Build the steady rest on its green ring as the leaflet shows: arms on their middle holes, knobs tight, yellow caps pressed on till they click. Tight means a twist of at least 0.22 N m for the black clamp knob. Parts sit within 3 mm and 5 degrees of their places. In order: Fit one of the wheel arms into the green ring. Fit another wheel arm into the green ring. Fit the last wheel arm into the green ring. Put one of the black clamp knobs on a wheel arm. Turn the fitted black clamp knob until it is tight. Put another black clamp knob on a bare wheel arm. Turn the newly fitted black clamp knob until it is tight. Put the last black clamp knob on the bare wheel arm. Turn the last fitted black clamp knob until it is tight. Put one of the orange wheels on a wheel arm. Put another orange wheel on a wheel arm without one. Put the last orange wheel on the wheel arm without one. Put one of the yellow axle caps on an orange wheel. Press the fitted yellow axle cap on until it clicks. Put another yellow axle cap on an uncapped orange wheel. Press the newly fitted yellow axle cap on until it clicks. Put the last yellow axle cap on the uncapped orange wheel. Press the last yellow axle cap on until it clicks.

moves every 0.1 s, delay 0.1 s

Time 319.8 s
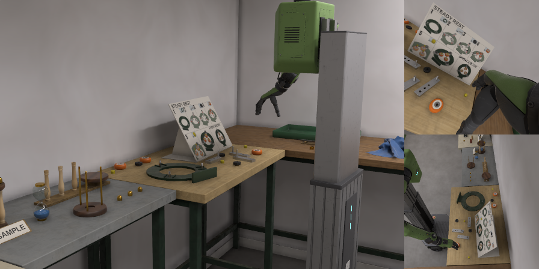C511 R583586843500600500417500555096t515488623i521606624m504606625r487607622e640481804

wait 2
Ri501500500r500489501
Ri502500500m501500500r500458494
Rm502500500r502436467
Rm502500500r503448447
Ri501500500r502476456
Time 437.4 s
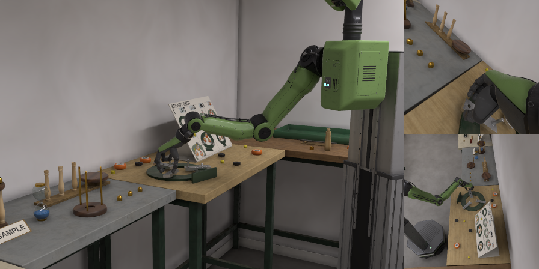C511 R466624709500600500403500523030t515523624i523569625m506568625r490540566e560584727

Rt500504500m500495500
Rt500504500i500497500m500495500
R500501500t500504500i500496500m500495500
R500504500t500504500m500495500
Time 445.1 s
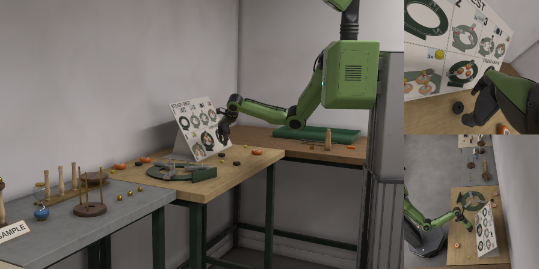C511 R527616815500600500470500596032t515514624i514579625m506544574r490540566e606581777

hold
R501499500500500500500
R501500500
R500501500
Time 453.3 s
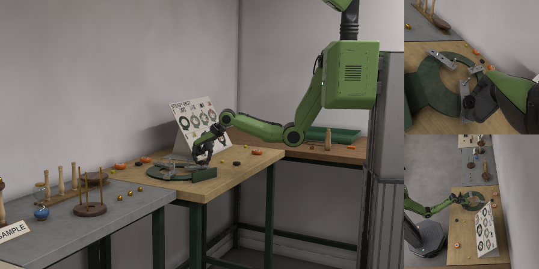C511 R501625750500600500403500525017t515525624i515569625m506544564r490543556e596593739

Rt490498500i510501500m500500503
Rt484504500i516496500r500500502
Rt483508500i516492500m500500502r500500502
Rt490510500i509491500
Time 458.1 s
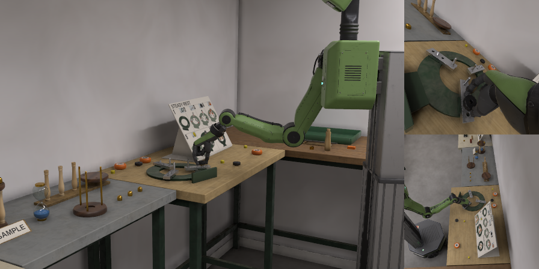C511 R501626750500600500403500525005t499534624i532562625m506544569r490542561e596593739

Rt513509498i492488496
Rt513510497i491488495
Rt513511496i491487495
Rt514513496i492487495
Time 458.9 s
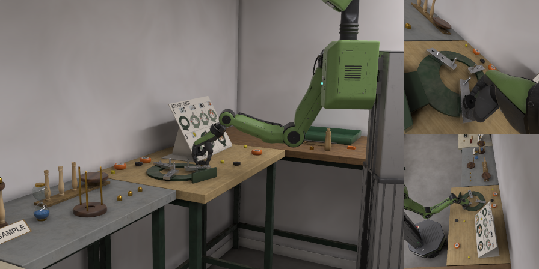C511 R501626750500600500403500525016t515526625i516569625m506544569r490542561e596593739

Rt500495500i499504500
Rt498496500i502503500
R500500500t491499500i508500500
Rt485504500i515496500
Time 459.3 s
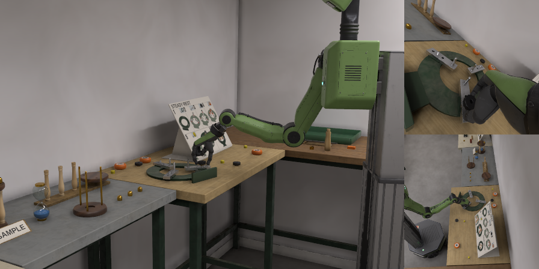C511 R501626750500600500403500525023t514521624i516573625m506544569r490542561e596593739

Rt483508500i517492500
Rt489509500i511491500
Rt499512500i502490499
Rt508515499i493486497
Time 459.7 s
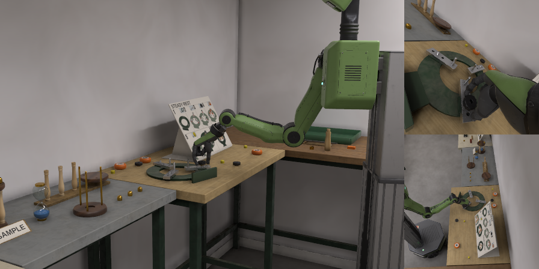C511 R501626750500600500403500525013t497527625i533566626m506544569r490542561e596593739

Rt512516498i491484495
Rt512509499i492488496
Rt513508499
Ri492488495
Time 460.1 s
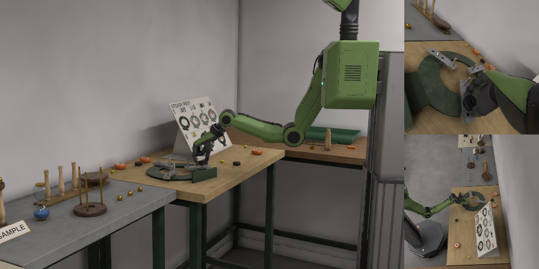C511 R501626750500600500403500525006t500533624i531563626m506544569r490542561e596593739

Rt514509498i492488495
Rt514510497i491487495
Rt514511496i491487495
Rt514513496i492486495
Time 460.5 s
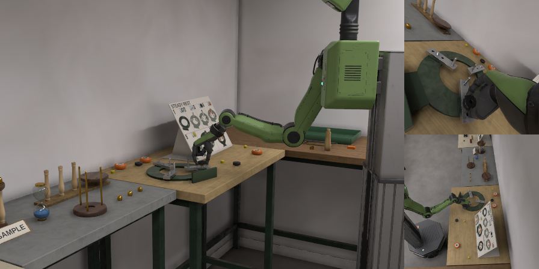C511 R501626750500600500403500525012t506528625i524567626m506544569r490542561e596593739

Rt512515495
Ri497484495
Rt502498499i497501499
Rt501495500i499504500
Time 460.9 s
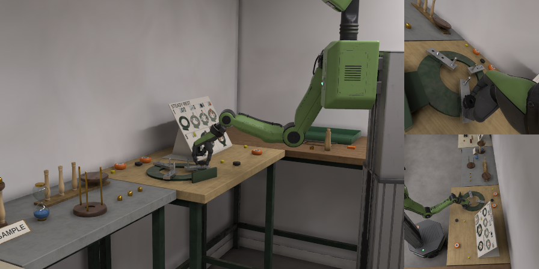C511 R501626750500600500403500525016t515526625i515569625m506544569r490542561e596593739

Rt499495500
Rt494497500i506502500
Rt487502500i513498500
Rt483507500i517494500
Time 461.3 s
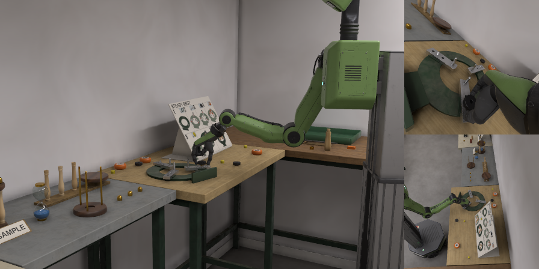C511 R501626750500600500403500525022t512521624i518573625m506544569r490542561e596593739

Rt485509500i514492500
Rt494510500i505490499
R500500500t505513500i496487498
Rt512516499i492485496
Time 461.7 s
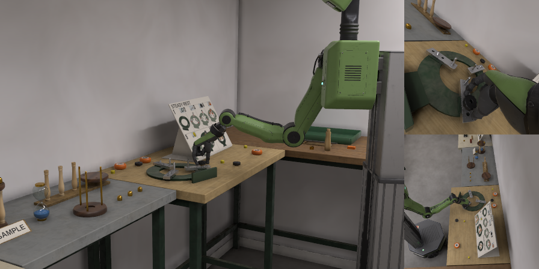C511 R501626750500600500403500525009t496530625i533564625m506544569r490542561e596593739

Rt513510499i492487496
Rt513508499
Ri492488496
Rt513509498i491488495
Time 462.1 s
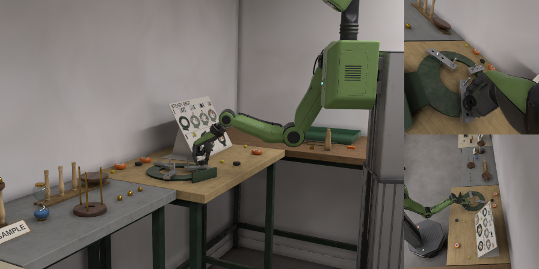C511 R501626750500600500403500525007t501532625i531563625m506544569r490542561e596593739

Rt514510497i491488495
Rt514511496i491488495
Rt514513496i493486495
Rt513515495i494485495
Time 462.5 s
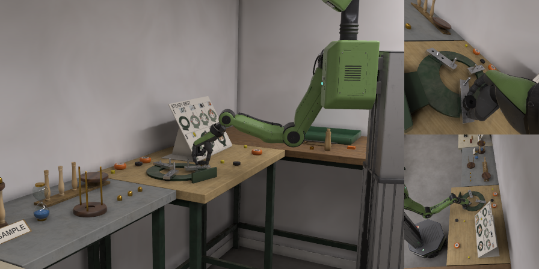C511 R501626750500600500403500525014t507527625i522568626m506544569r490542561e596593739

hold
Rt504499500i497500500
Rt502497500i499503500
Rt500495500i499504500
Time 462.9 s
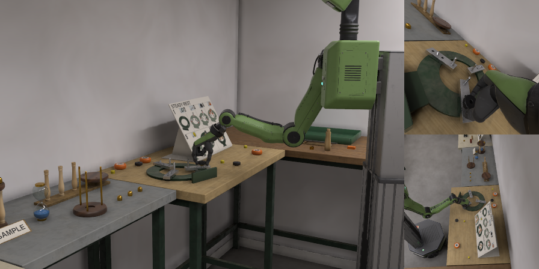C511 R501626750500600500403500525017t515525625i515570625m506544569r490542561e596593739

Rt497497500i503503500
Rt490499500i510500500
Rt484505500i516495500
Rt483508500i516492500
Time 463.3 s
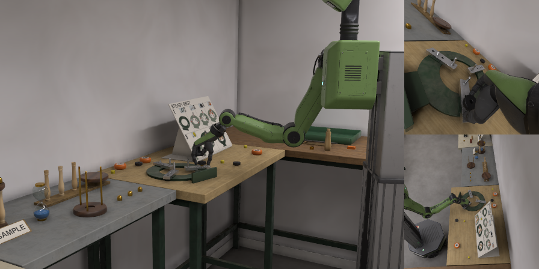C511 R501626750500600500403500525022t509521625i521573626m506544569r490542561e596593739

Rt490510499i509491499
Rt501512499i500489498
Rt510515499i493486497
Rt512515499i491485496
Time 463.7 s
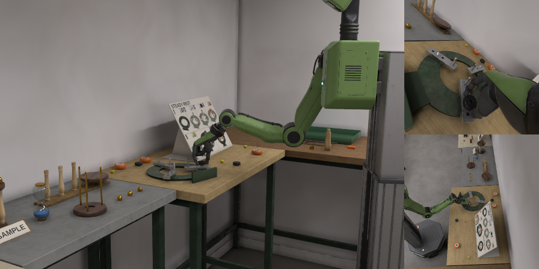C511 R501626750500600500403500525008t497531624i533563625m506544569r490542561e596593739

Rt512508500i492488497
Rt513508499i492488496
Rt514508498i492488495
Rt514510497i492488495
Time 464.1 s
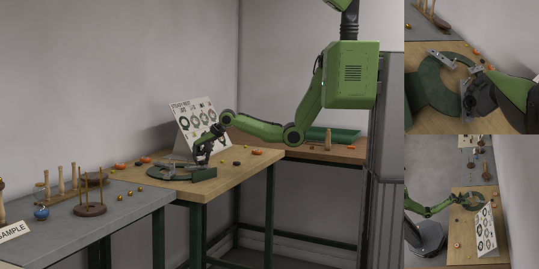C511 R501626750500600500403500525008t501531625i530564626m506544569r490542561e596593739

Rt514511497i491488495
Rt514512496i492487495
Rt513514496i492486495
Rt512515495
